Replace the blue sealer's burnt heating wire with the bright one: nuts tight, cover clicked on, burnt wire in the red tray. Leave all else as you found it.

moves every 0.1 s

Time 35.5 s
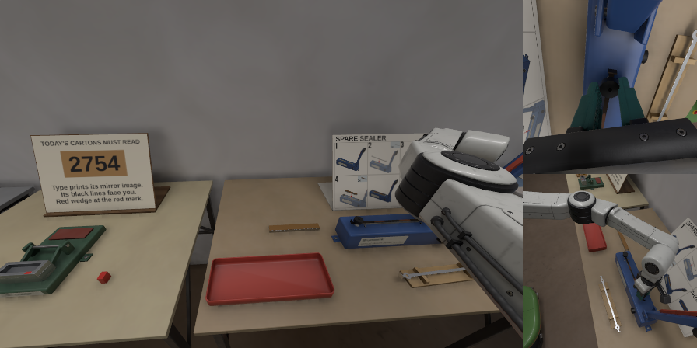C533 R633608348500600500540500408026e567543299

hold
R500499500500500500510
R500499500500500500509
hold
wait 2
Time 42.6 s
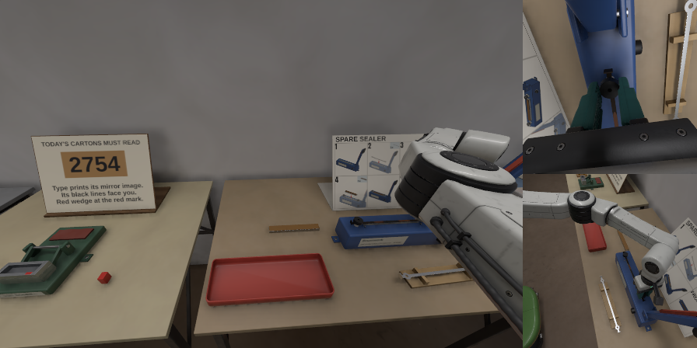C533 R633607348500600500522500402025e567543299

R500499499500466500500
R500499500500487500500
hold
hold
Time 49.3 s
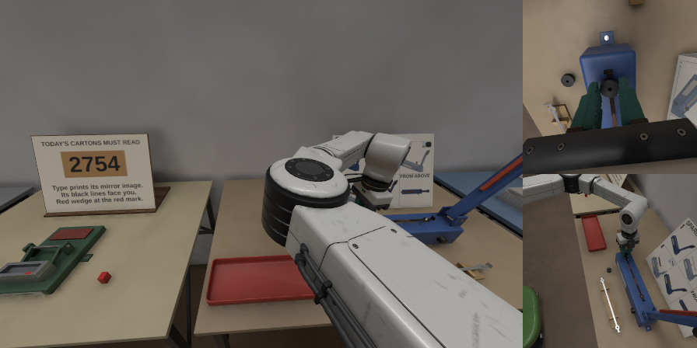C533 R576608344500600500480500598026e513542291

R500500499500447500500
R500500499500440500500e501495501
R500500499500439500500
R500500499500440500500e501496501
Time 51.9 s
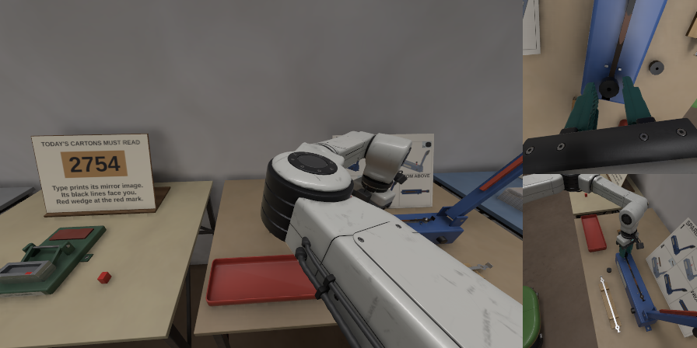C533 R576608344500600500545500411035e513539291

R500499500500534500500
R500500500500552500500e500501501
R500500500500559500500
R500499500500560500500e501501501
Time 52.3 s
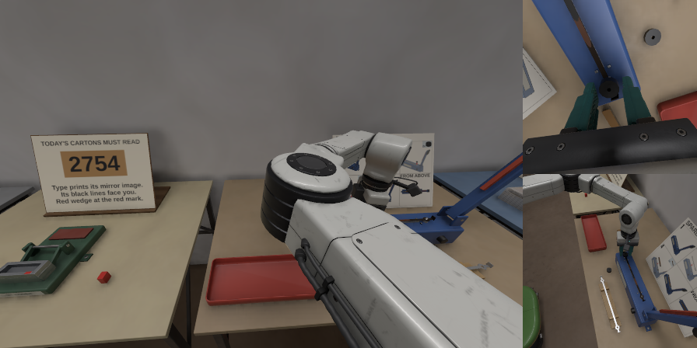C533 R576608344500600500473500404035e513540291

R500499500500559500500
R500500500500559500500e501499501
R500500500500560500500
R500500500500560500500e500498500
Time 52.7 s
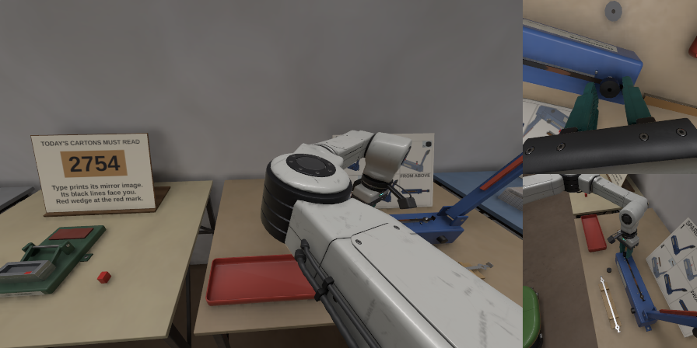C533 R576608344500600500409500459035e513540291

R500500500500559500500
R500499500500559501500
R500499500500560500500e500501500
R500500500500560500500
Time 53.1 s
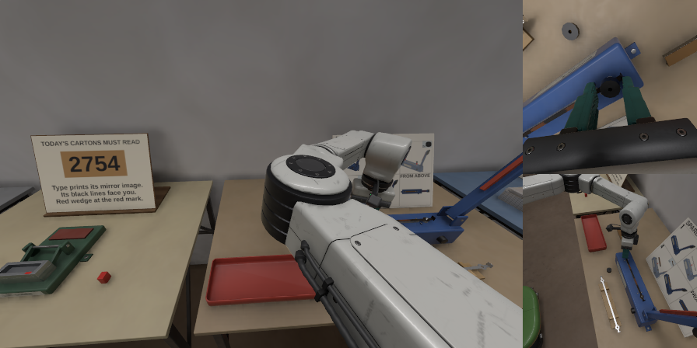C533 R576608344500600500410500544035e513540291

R500500500500559500500e500499500
R501500499500559500500
R500499499500560500500
R499500500500560500500e500501500
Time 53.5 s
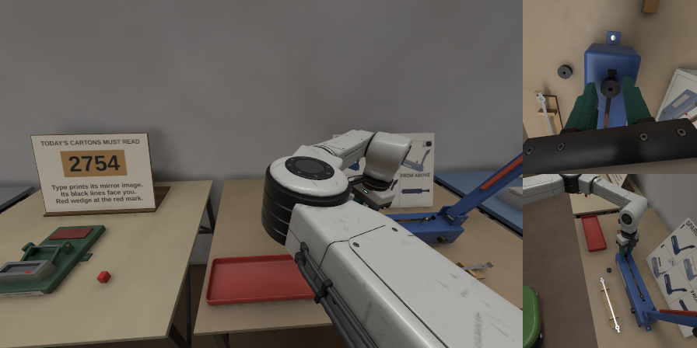C533 R576608344500600500477500597035e513541291

R500500500501560500500
R501499500501559500500e501498501
R500500500500559500500
R500499500500560500500e500499500
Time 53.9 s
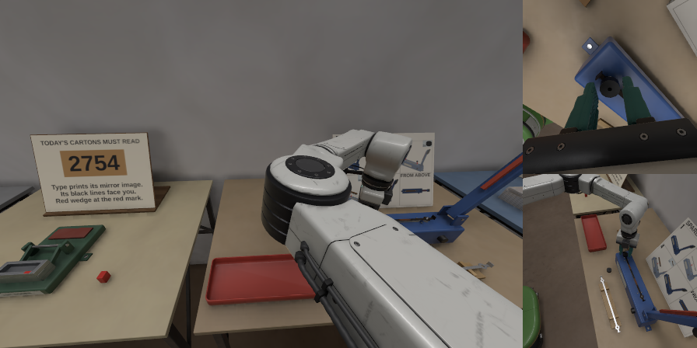C533 R576607344500600500560500580035e513541291

R500499500500560500500
R500500500500559500500e500498500
R500501499500559500500
R500499499501560500500
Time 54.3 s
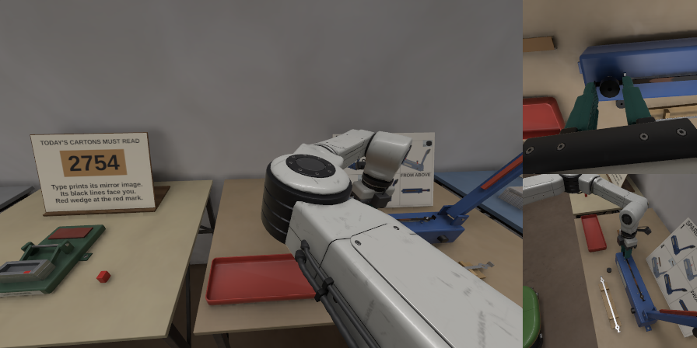C533 R576607344500600500600500506035e513540291

R500499500500560500500e500499500
R500500500500548500500
R500499500500526500500
hold
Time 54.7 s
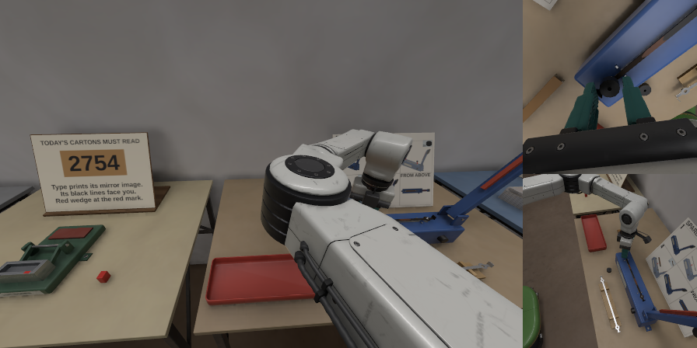C533 R576607344500600500587500451035e513540291

hold
hold
R500501500500499500465
hold
hold
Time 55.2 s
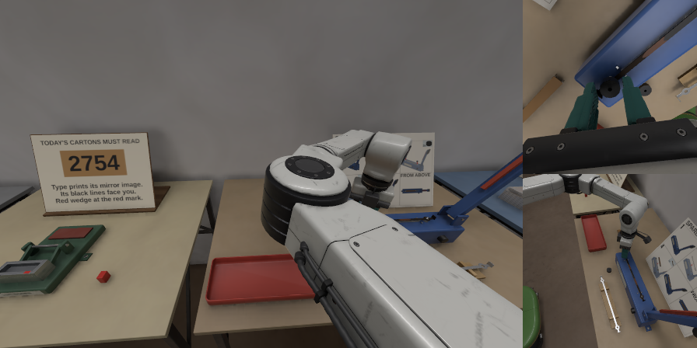C533 R576607344500600500588500452035e513541291

R501500500
hold
hold
R500500500
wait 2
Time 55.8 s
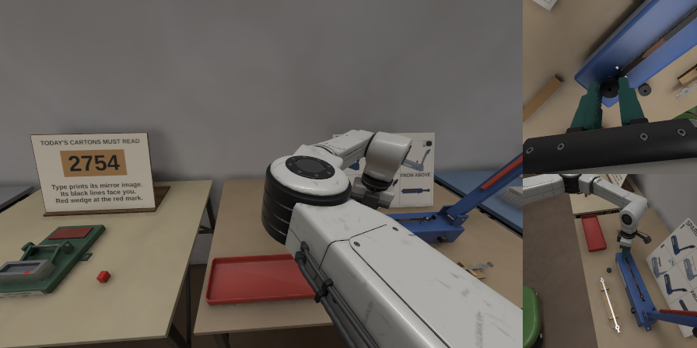C533 R576607344500600500588500452026e513541291

R500500500500496500500
R500500500500476500500
R500500500500454500500e500499500
R500500500500443500500
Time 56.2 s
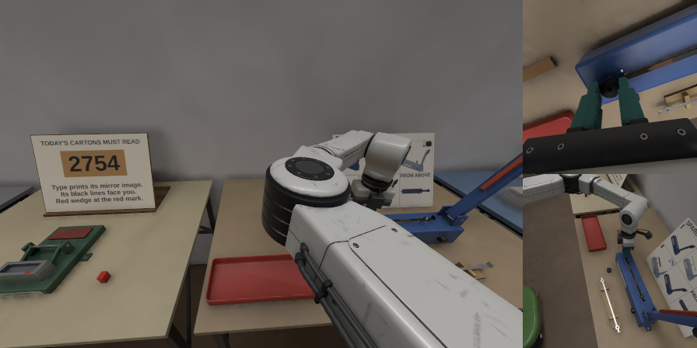C533 R576608344500600500600500495026e513542291

R500500500500441500500e500498500
R500500500500440500500
R500500500500440500500e500500500
R500500500500440500500
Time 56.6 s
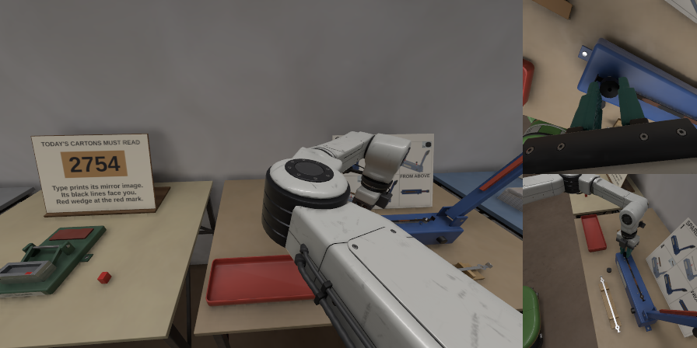C533 R576609344500600500568500574026e513542291

R500500500500441500500
R500500500500441500500
R500500499500440500500
R500500499500440500500
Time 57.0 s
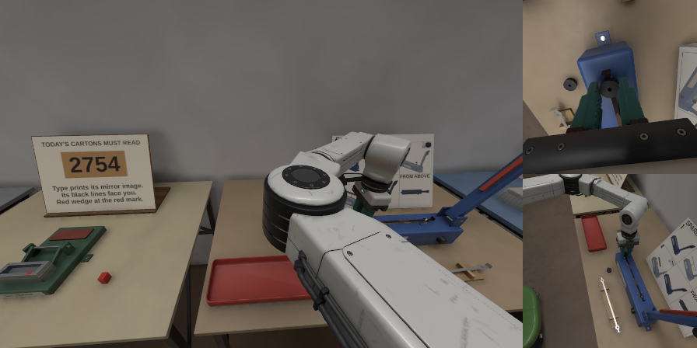C533 R576609344500600500487500599026e513544291

R500500499500440500500
R500500499500440500500
R500500499500440500500e500483501
R500500499500441500500
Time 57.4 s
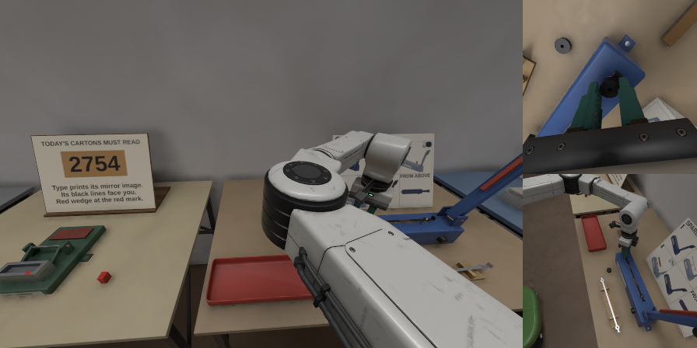C533 R576608344500600501415500553026e512542291

R500500499500441500500e501490501
R500500499500440500500
R500500499499440500500
R500499499499441500500e501499501
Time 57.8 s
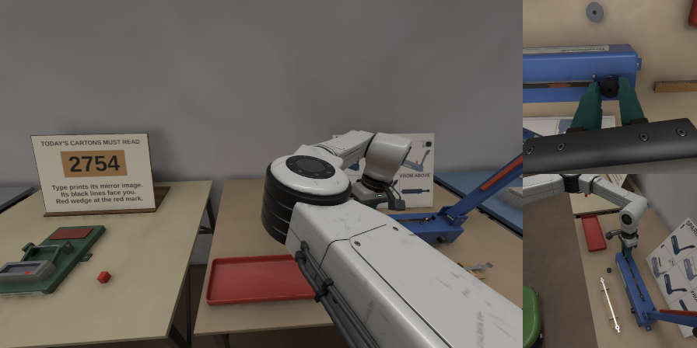C533 R576608344500600500405500469026e513541291

R500499499500441500500
R500499499500440500500e500498500
R500499499500440500500
R500499499500440499500e499498500
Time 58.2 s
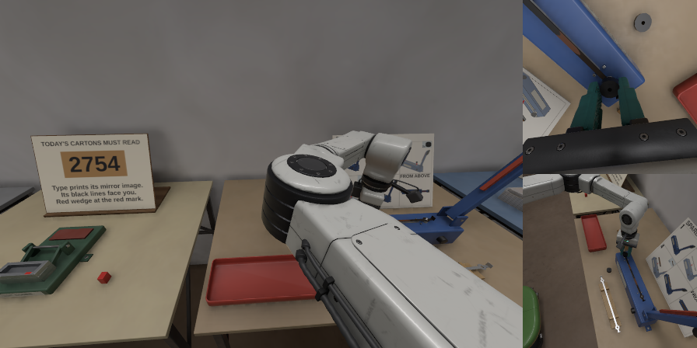C533 R576608344499600500463500407026e513540291

R500499499500440499500
R500499499500440500500e500498501
R500499499500445500500
R501499499500465500500
